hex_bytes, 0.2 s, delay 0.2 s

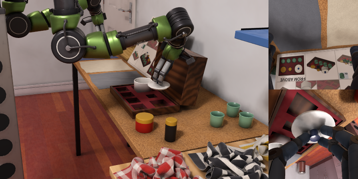R 105 348 1046, -32 94 12, -45 -3 -89, 14, tips 0 -14 145, 12 20 145, -12 15 147. L -141 310 1493, 26 97 2, -10 0 99, 126, tips 0 75 145, 12 -74 147, -12 -74 147. Base. Camera 1263, 1 35 94, 100 -3 0

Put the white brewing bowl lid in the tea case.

7097238677E77DF836FEC800800800800800800800800800802804800800800800000800800800800800800800800800800800800
